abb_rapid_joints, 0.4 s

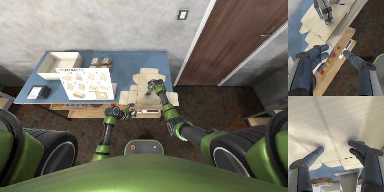R joints -14 17 68 1 -43 -147, 619 -34 821, 2 37 -93, -98 18 6, 63, tips 0 -39 144, 12 38 146, -12 42 147. L joints -5 -21 112 37 -87 13, 413 82 874, 65 -38 -66, -75 -48 -45, 36, tips 0 27 146, 12 -26 147, -12 -26 147. Torso joints 709. Base. Head 0 62. Camera 93 0 1696, 47 0 -88, 0 -100 0
T_ROB_R: MoveAbsJ [-14.1,16.6,67.8,0.6,-42.8,-147.4], vmax, fine, tool0;
T_ROB_R: g_MoveTo 62.5;
T_ROB_R: Set_thumb [0.0,-39.4,144.3];
T_ROB_R: Set_index [11.5,38.0,145.6];
T_ROB_R: Set_middle [-11.5,42.3,146.6];
T_ROB_L: MoveAbsJ [-4.6,-21.1,111.7,36.8,-86.8,12.5], vmax, fine, tool0;
T_ROB_L: g_MoveTo 35.6;
T_ROB_L: Set_thumb [0.0,26.8,145.5];
T_ROB_L: Set_index [11.5,-25.9,146.6];
T_ROB_L: Set_middle [-11.5,-25.8,146.7];
Set_torso [709.3];
Set_base [0.0,0.0,0.0];
Set_head [0.0,61.9];

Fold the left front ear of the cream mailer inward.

T_ROB_R: MoveAbsJ [-14.0,17.0,65.6,1.0,-42.2,-147.4], vmax, fine, tool0;
T_ROB_R: g_MoveTo 69.1;
T_ROB_R: Set_thumb [0.0,-43.2,146.0];
T_ROB_R: Set_index [11.5,42.4,146.7];
T_ROB_R: Set_middle [-11.5,42.4,146.7];
T_ROB_L: MoveAbsJ [11.6,-18.9,97.0,59.5,-90.2,5.9], vmax, fine, tool0;
T_ROB_L: g_MoveTo 35.8;
T_ROB_L: Set_thumb [0.0,27.2,145.8];
T_ROB_L: Set_index [11.5,-26.3,147.1];
T_ROB_L: Set_middle [-11.5,-25.7,147.0];
